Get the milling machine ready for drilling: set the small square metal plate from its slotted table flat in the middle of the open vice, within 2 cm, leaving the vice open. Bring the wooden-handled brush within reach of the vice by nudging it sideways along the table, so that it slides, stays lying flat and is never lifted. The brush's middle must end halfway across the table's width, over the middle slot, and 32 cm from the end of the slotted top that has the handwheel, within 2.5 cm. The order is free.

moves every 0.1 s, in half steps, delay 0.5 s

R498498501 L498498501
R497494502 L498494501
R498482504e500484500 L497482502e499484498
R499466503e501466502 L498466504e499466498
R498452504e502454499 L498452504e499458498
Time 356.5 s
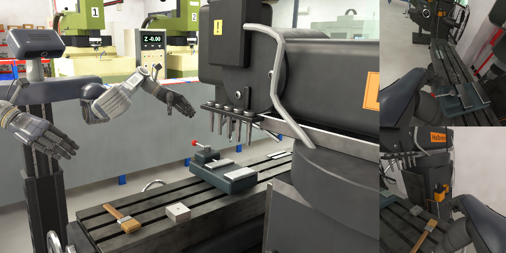C516 R413573454549578539576484437096t515488623i521606624m504606625r487607622l472604602e320599442 L491575566538566435420489441096t515512623i521394624m504394625r487393622l472396602e435553512

R497446502e503450498 L498446504e497458499
R498450501e503454498 L498450501e496460498
R498458501e503462501 L498460501e498464497
R498462501e501462502 L498462501e498464497
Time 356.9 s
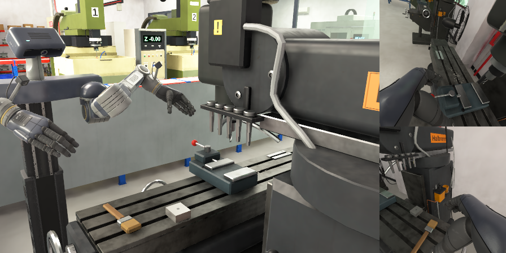C516 R413569454549578539576484437096t515488623i521606624m504606625r487607622l472604602e320595441 L491571566538566435420489441096t515512623i521394624m504394625r487393622l472396602e435549512

R498464501e498464501 L497464502e498464497
R498474504e495474503 L497474502e498468497
hold
hold
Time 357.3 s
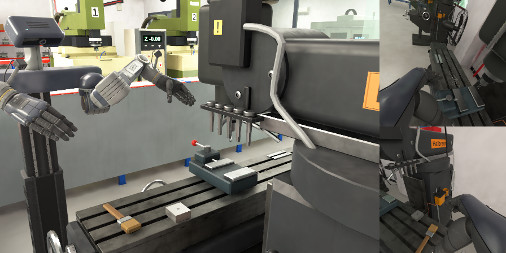C516 R412558454549578539576485437096t515488623i521606624m504606625r487607622l472604602e320585441 L491560566538566435420489441096t515512623i521394624m504394625r487393622l472396602e435539512

L499500503
hold
R498498501
L497500499502502499500
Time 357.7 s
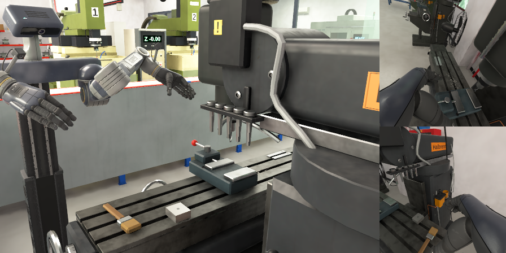C516 R412553455549578539576484437096t515488623i521606624m504606625r487607622l472604602e320579442 L491555566538566435420489441096t515512623i521394624m504394625r487393622l472396602e435532512

L494506487508506497500
L490514475515512497500
L486522461521516495500
L485528452527520494500
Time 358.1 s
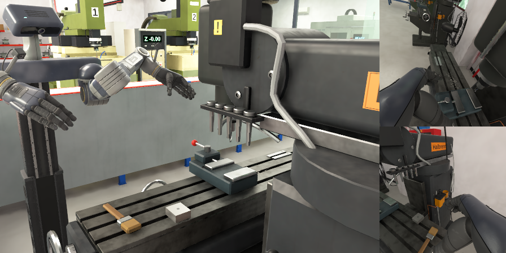C516 R413553454549578539576485437096t515488623i521606624m504606625r487607622l472604602e320580442 L491555566538566435420489441096t515512623i521394624m504394625r487393622l472396602e435533512

L484530448529522493500
L487530449529524493500
L487530449529524493500
L488530450529522493500
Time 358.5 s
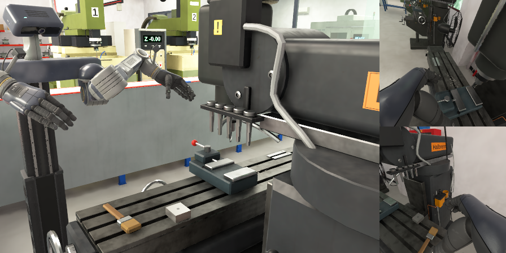C516 R413553455549578539576485437096t515488623i521606624m504606625r487607622l472604602e320580442 L490558561535572440415496447096t515512623i521394624m504394625r487393622l472396602e431539508

L488530450527522494500
L488530447528522495500
L490532446530522494500e429566502
L491532448529522493500e434570509
